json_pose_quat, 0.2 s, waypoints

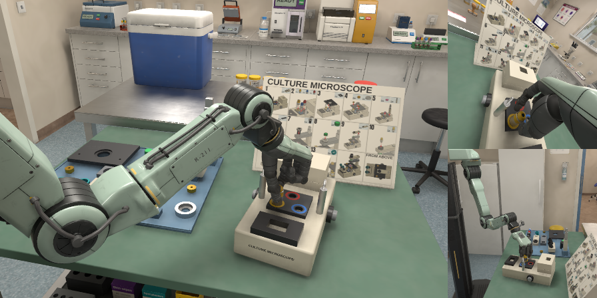R 442 -512 119, -1 -1 -100, 58 -82 0, 9, tips 5 36 149, 36 73 151, 8 54 84, -14 50 74. Camera -233 -367 561, 89 -2 -45, -1 -100 3
{"arm": {"position": [0.442, -0.512, 0.119], "rotation": [0.002, 0.953, 0.303, -0.004], "gripper": 0.009, "thumb": [0.005, 0.036, 0.149], "index": [0.036, 0.073, 0.151], "middle": [0.008, 0.054, 0.084], "ring": [-0.014, 0.050, 0.074]}}

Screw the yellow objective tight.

{"arm": {"gripper": 0.000, "thumb": [0.005, 0.044, 0.149], "index": [0.036, 0.065, 0.149]}}
